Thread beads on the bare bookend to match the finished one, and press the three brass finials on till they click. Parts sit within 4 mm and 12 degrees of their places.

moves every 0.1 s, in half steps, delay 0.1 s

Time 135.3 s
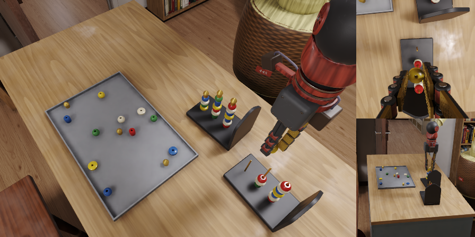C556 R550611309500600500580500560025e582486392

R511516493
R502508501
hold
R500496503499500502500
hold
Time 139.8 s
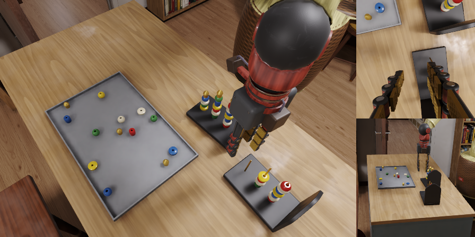C556 R532617314501600499588499547037e572489392

R395518545497524500500
R393518544497526500500
R393516544497526500500
R393516544496526502500
R393518544496526502500
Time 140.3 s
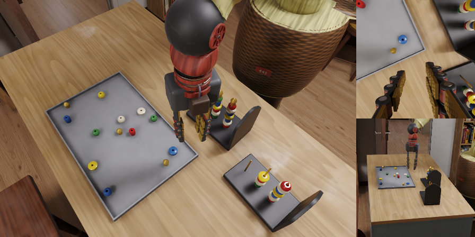C556 R504622325502600496596499527035e558494395

R394518542496528502500
R394518542497528500500
R394518542497528503500
R394518542497526503500
R394518542497526503500
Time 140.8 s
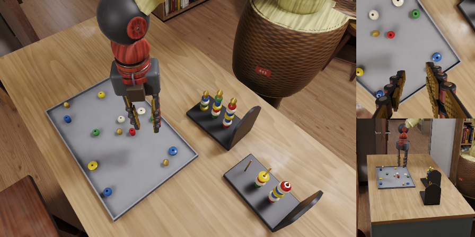C556 R477628335501600493600499503035e543501398

R394516542499526502500
R396516541499526502500
R397518542499524502500
R397518542499524504500
R397518542500524503500
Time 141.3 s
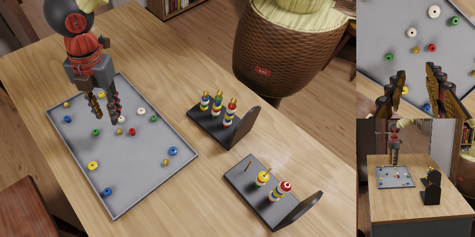C556 R449633346500600491598499481035e527513402

R397516539500522503500
R397518539500520503500
R403520538500516503500
R412522536500510503500
R432528529
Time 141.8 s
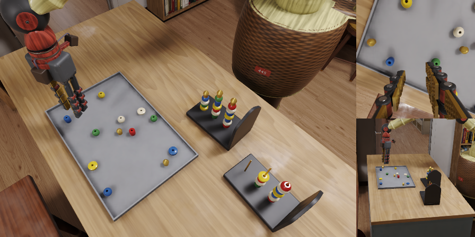C556 R422638356498600492593499463035e512531405

R452532520499502502500
R474528512
R491520505
R502508501
R504500501500500503500
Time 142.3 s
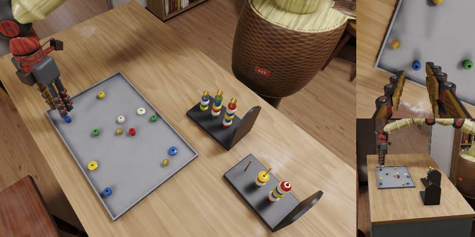C556 R410646361498600492592499461035e505546407

hold
hold
hold
hold
R506496499
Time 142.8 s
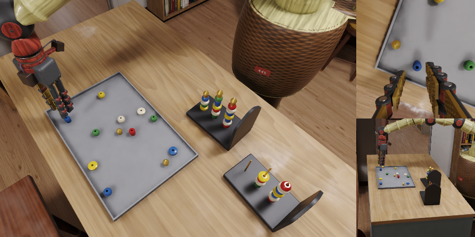C556 R410647361497600492592500461035e505546407

R508496499
R508496499
hold
hold
R504508501
R506524499
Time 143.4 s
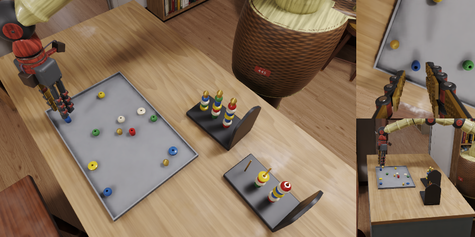C556 R411647360497600492592500461035e505545407

R506544499
R504550501500500500479
R504542501
R504526501
R504508501
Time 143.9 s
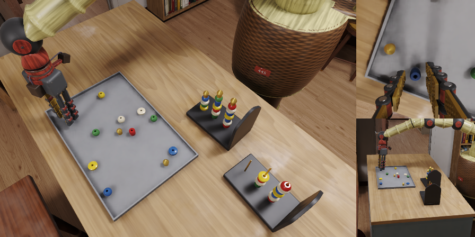C556 R411658360497600492592499461035e504552406

hold
hold
hold
hold
hold
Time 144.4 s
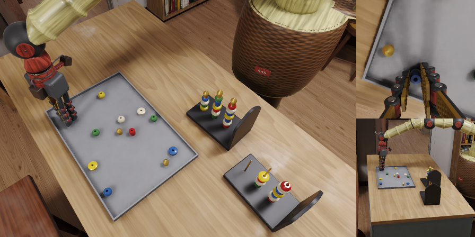C556 R411659360497600492592500461017e504553406

hold
R504484501
R504468501
R508442499499498502500
R515424497500496500500
R539414488500492500500
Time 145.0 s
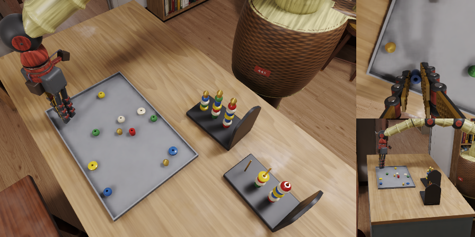C556 R411652360496600491592500461017e505549407

R565420479501486498500
R588436469500482500500
R599450466501480498500
R607464462501478498500
R607470462501476498500
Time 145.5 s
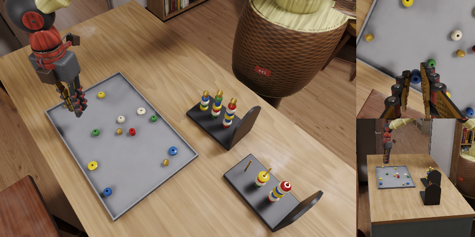C556 R430636353497600491597501474017e516526405

R607474462500476497500
R607474462500474497500
R609474461500474497500
R610474462501474498500
R610474462500474500500
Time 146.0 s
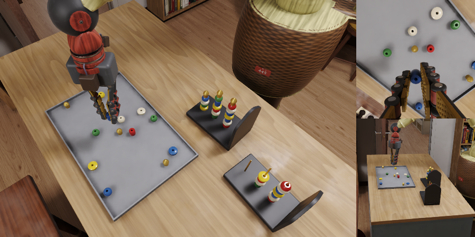C556 R457631343499600491600500496017e531510402

R609472461498474499500
R607474462500472497500
R607474462500472497500
R607476462501474498500
R607472459500474500500
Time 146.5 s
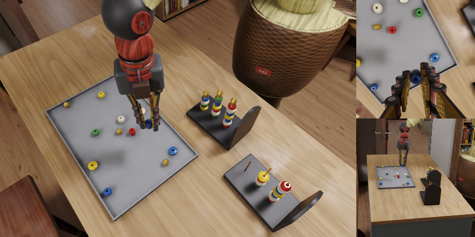C556 R484625333501600491598501520017e546499399

R609472461500474497500
R607474462500474497500
R606476464500476497500
R605474462498476499500
R606474461498476499500
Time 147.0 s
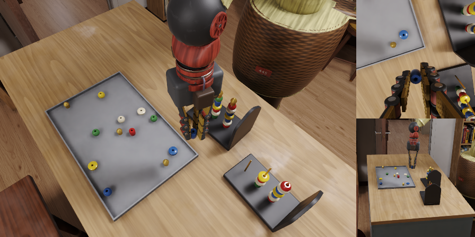C556 R511619323503600492591501541017e561491397

R607474462501476498500
R606474464501478498500
R605474462500482497500
R599478466498486499500
R592484468498490499500
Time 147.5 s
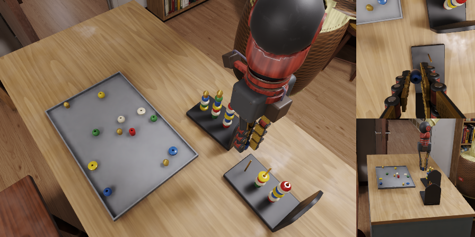C556 R538614312504600493582500557017e574486395

R576496475
R558510481500498497500
R533518489
R514518496
R503508500
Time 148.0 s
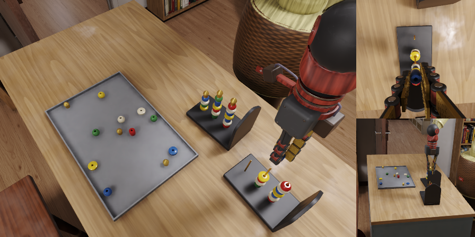C556 R554615306505600493580500560017e581486392

R500500503
hold
hold
hold
hold
hold
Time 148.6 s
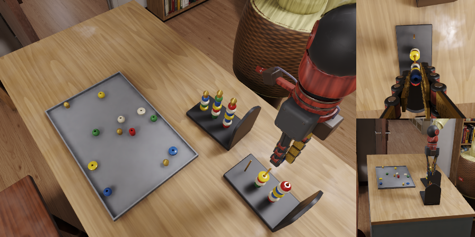C556 R554616306505600493580500560017e581487392

R496496505
R495498506
hold
hold
hold
R500506503
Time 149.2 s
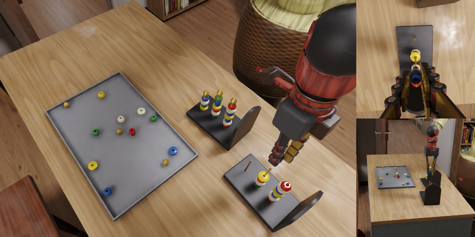C556 R553617306505600493580500560017e581487392

R502518501
R502536501
R499544502
R499540504
R500528503
